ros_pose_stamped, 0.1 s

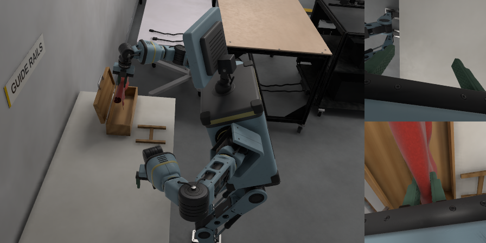R 595 -386 201, 13 1 -99, -99 -3 -13, 19. L 355 263 139, -1 -12 -99, 100 -2 -1, 110. Base. Camera 291 1263 1331, -2 -77 -63, -100 -4 8
right_pose: {position: {x: 0.5946, y: -0.3860, z: 0.2013}, orientation: {x: -0.718, y: 0.693, z: -0.044, w: 0.050}}
right_gripper: {position: 0.0190}
left_pose: {position: {x: 0.3547, y: 0.2627, z: 0.1393}, orientation: {x: 0.711, y: 0.701, z: -0.045, w: 0.039}}
left_gripper: {position: 0.1097}
base: {forward: 0.0000, left: 0.0000, turn_left: 0.000}

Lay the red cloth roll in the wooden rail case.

right_pose: {position: {x: 0.5941, y: -0.3857, z: 0.2038}, orientation: {x: -0.718, y: 0.693, z: -0.045, w: 0.050}}
right_gripper: {position: 0.0091}
left_pose: {position: {x: 0.3546, y: 0.2627, z: 0.1392}, orientation: {x: 0.711, y: 0.701, z: -0.045, w: 0.039}}
base: {forward: -0.0001, left: -0.0002, turn_left: 0.000}
